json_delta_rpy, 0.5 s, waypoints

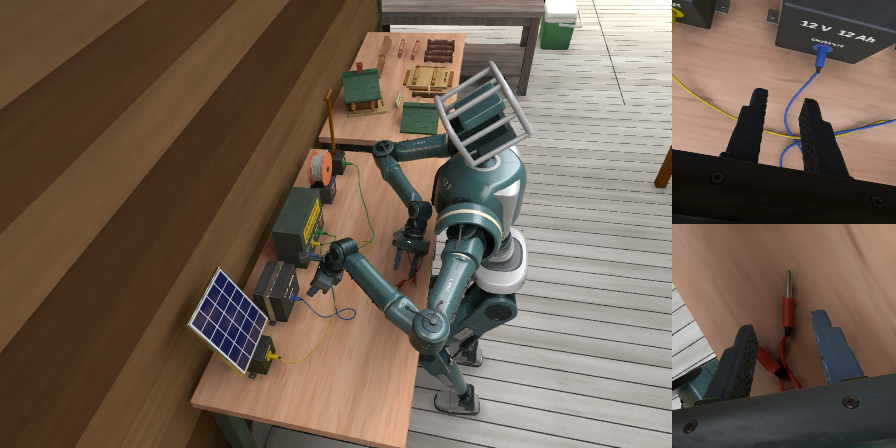R 231 147 62, 17 46 -87, 94 -33 1, 44. L 465 365 184, 52 1 -85, 0 -100 -1, 27. Base. Camera 76 1189 1298, 24 -68 -69, -96 -25 -9

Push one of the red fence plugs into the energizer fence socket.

{"right": {"position": {"x": 4.3, "y": 7.3, "z": -16.0}, "rotation": {"roll": 0.2, "pitch": 0.1, "yaw": -0.1}, "grip": 0.26}, "left": {"position": {"x": 0.3, "y": -0.5, "z": -0.6}, "rotation": {"roll": 0.0, "pitch": -0.5, "yaw": -0.5}}, "base": {"forward": 0.0, "left": -0.1, "turn_left": 0.0}}
